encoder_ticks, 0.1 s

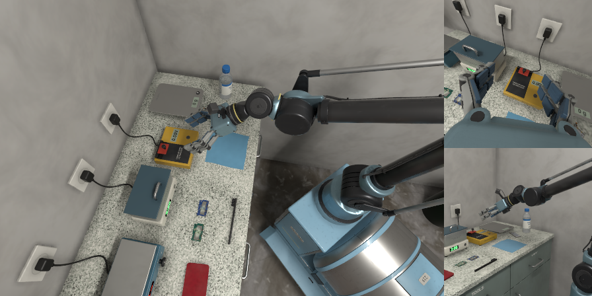R joints -36 -7 114 35 40 143, 714 445 188, 39 74 -54, 85 -51 -9, 100. Camera 333 595 843, 38 -28 -88, -57 -82 1
1639,1964,3348,2442,2508,3675,100

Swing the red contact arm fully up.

1610,1996,3390,2308,2432,3823,100
